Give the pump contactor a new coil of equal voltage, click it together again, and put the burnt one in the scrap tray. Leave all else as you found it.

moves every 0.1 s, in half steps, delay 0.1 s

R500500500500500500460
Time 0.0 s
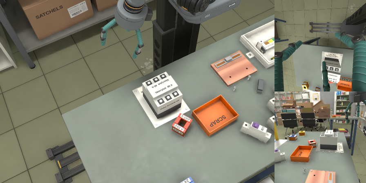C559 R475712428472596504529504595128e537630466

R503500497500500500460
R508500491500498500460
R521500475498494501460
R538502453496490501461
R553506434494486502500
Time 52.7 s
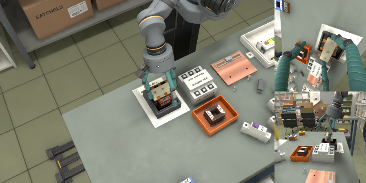C559 R516734384517593468402518500104e541640446

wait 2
R499502502
R498508507
R497514505500502500500
R501516502
R500514500
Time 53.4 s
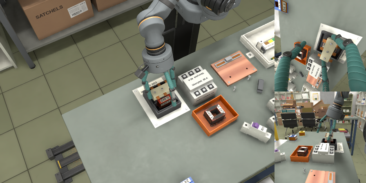C559 R515736385517593468402518501104e540640446

R500512500
hold
hold
hold
R500506500500500500512
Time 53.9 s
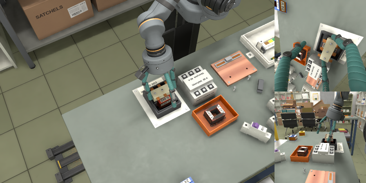C559 R515738385517593468402518501104e540641445

hold
hold
hold
hold
hold
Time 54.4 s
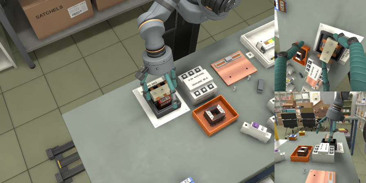C559 R516739385517593468402518501116e540641445

R500496500
R500490500
R500478500
R500462500
R505458503501498502500
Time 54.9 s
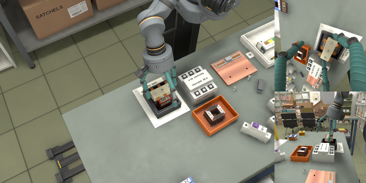C559 R516735385517593468402518501116e540640446

R513466509502494508500
R528480516503486518463
R548492527506478527500
R562498539509472537500
R570500545513468542500
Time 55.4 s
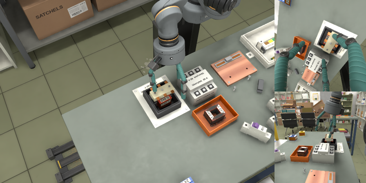C559 R523729389506596472401503489108e551635451

R573502547517466543500
R570506545521466542500
R560510538519472536500
R546516528515478527500
R529518518509486516500
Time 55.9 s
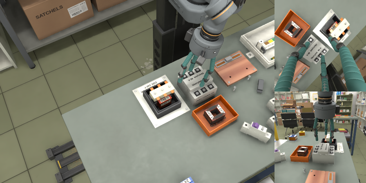C559 R541730401477596483413472460079e575632462

R511514509506494506500
R503508503502498501500
hold
hold
R500500500
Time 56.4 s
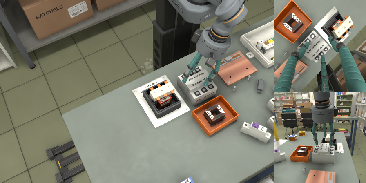C559 R544733402473595485416469455079e579632462

hold
hold
R500506500
R500516500
R501526502
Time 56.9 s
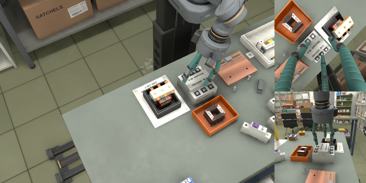C559 R543734402473595485416469455079e579632462

R498532501501498502500
R498526501
R502516499500500500481
hold
R500504500
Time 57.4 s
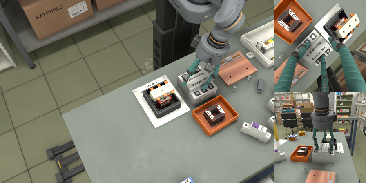C559 R543740402473595485416469455078e578634458

R498502501
hold
R500496500
R500484500
R500458500
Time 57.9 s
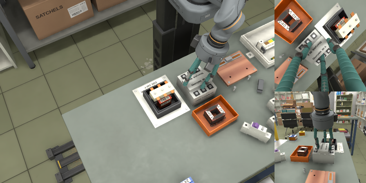C559 R543739403473595485416469455064e578634459

R500432500500500500506
R500414500
R495410497
R481418491
R459432483
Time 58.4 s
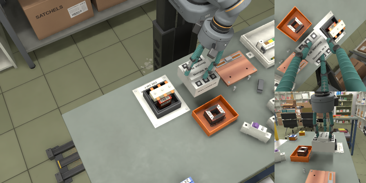C559 R543719402473595485417469455064e580631467

R429456472
R404480460
R390498454
R390504456
R408512466498500501500
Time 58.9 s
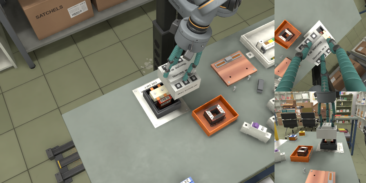C559 R521712393473595486416470455064e569632458

R432518475
R462514485
R488508493
R500504500
hold
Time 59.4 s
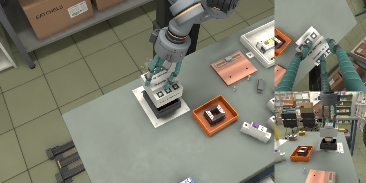C559 R508715388473595485416469455064e558635449

hold
hold
hold
hold
hold
R502504501
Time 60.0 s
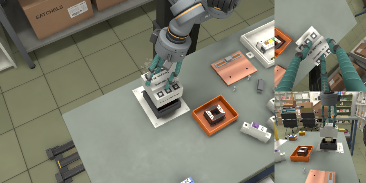C559 R508715389473595485416469455064e558635449

R503508503
R503512503
R502516501
R500520500
R500520500
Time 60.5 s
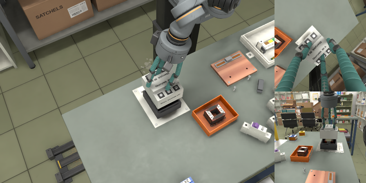C559 R509719389473595485416469455064e559635449

R500520500
R500520500
R501522502
R501522502
R500520500
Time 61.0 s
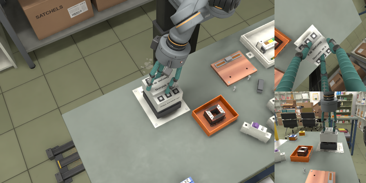C559 R508725389473595485416469455064e558636448

R500516500
R500512500
R500510500
R500510500
R500508500
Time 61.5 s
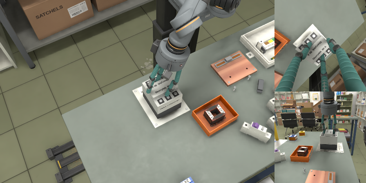C559 R508729389473595485416469455064e558637447

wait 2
R500508500
R500512500
R500520500
R500526500
R500532500
